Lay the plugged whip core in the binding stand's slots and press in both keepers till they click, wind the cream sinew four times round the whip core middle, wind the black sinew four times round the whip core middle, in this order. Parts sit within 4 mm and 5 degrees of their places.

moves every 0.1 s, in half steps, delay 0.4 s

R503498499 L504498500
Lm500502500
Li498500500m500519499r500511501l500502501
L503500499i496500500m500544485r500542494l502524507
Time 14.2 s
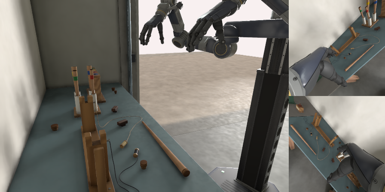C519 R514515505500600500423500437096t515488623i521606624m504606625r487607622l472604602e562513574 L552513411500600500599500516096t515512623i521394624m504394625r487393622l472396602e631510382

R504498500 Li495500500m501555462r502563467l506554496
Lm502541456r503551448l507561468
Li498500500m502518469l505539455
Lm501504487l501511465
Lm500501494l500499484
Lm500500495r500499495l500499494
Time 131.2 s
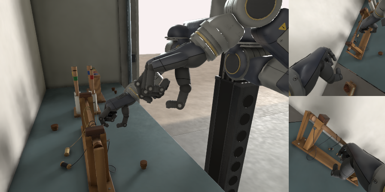C519 R472581406477597489413475459016t518525606i518568608m507544574r490541566l478539559e489576491 L508538342480597487595516473015t517474606i517432608m506457574r490460566l478461560e604536329

R402486466509480485500
R400504464508482486500e482450475
R406526466508484486500
R413548470508486486500
R434574478507490488500
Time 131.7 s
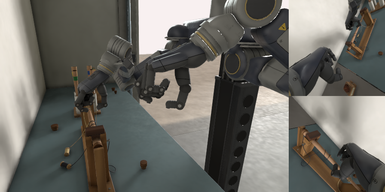C519 R454565399497600499420497440016t518525606i518568608m507544574r490541566l478539559e478558482 L508538342480597487595516473015t517474606i517432608m506457574r490460566l478461560e604536329

R458594488506494490500
R482608496504498493500
R495610501501500494500
R500602504501500494500
R502586504501500494500
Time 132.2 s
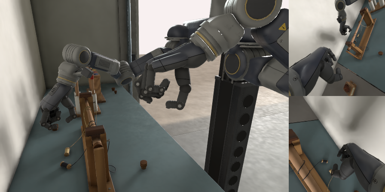C519 R433576390511599508430514430016t518525606i518568608m507544574r490541566l478539559e476548473 L508538342480597487595516473015t517474606i517432608m506457574r490460566l478461560e604536329

R503562502e509512494
R503540502501500498500e505504496
R502520504
hold
R501498503
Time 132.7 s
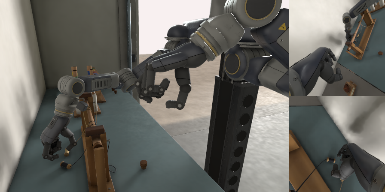C519 R432603390518598511432520430016t518525606i518568608m507544574r490541566l478539559e481556470 L508538342480597487595516473015t517474606i517432608m506457574r490460566l478461560e604536329

hold
R502500501t500504500i500496500
R505508496498492499500t500505500i500495500
R509518494498482496500i500495500
R508524495499480495500i501495500
R503526499498482496500t500501500i501495500
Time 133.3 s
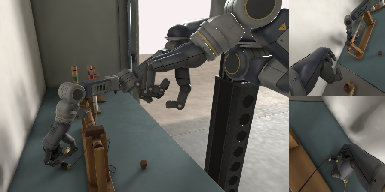C519 R432607390518598511432521430016t518526606i518568608m507544574r490541566l478539559e481557469 L508538342480597487595516473015t517474606i517432608m506457574r490460566l478461560e604536329

R502516501498488499500t500502500i501495500
R501506503500496500500t500503500i500495500
Rt500504500i500495500
R502502504t500500499i500499499
Rt501503498i501496497m500500499r500500498l501500499
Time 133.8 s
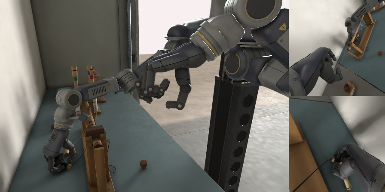C519 R433613388520597513444522420006t518531606i518560608m507544574r490541566l478539559e483556466 L508538342480597487595516473015t517474606i517432608m506457574r490460566l478461560e604536329

Rt501507496i502493495m500500497r500500497l501500497
Rt501509496i502492496
Rt500509496i501491495m500500497r500500497l500500497
Rm500500497r499500497l500500498
Rm500500497l500500498
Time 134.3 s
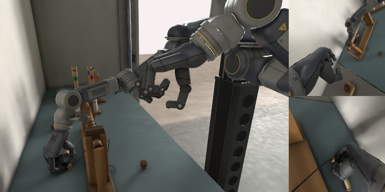C519 R433613388520597513444522420003t518533606i519557607m507544573r490541565l479539559e483556466 L508538342480597487595516473015t517474606i517432608m506457574r490460566l478461560e604536329

Rm500500497r500500497l501501498
hold
Ri502490495m500500497r500501497l500501498
hold
R502498504m500500497r500501498l500500498
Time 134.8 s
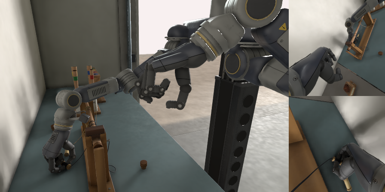C519 R433613388520597513444522420001t518534606i518557608m507544568r490540561l479540555e483556466 L508538342480597487595516473015t517474606i517432608m506457574r490460566l478461560e604536329

R500488504500502500500
R498472503501504503500m500501498r500501499l500501499
R497450501501506505500
R497434501500508507500
R496416500499512509500r499501499
